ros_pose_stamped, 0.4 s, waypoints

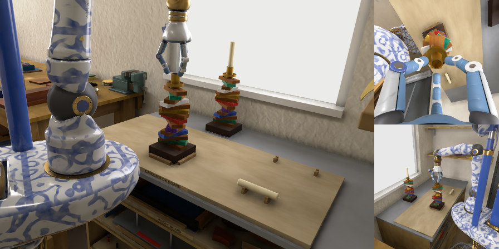R 402 126 320, 1 0 -100, 87 -50 1, 40, tips 0 -28 147, 24 14 147, -24 14 147. Base. Camera -49 -721 499, 48 80 -36, 87 -49 5
pose: {position: {x: 0.4018, y: 0.1260, z: 0.3205}, orientation: {x: 0.866, y: 0.500, z: 0.002, w: 0.002}}
gripper: {position: 0.0399}
thumb: {thumb_x: 0.0000, thumb_y: -0.0278, thumb_z: 0.1467}
index: {index_x: 0.0242, index_y: 0.0137, index_z: 0.1467}
middle: {middle_x: -0.0244, middle_y: 0.0143, middle_z: 0.1469}
base: {forward: 0.0000, left: 0.0000, turn_left: 0.000}

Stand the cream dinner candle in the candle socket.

pose: {position: {x: 0.3976, y: 0.0600, z: 0.3659}, orientation: {x: 0.936, y: 0.353, z: 0.003, w: 0.003}}
gripper: {position: 0.0398}
thumb: {thumb_x: 0.0000, thumb_y: -0.0284, thumb_z: 0.1466}
index: {index_x: 0.0242, index_y: 0.0139, index_z: 0.1467}
middle: {middle_x: -0.0237, middle_y: 0.0143, middle_z: 0.1469}
base: {forward: 0.0001, left: 0.0000, turn_left: 0.000}
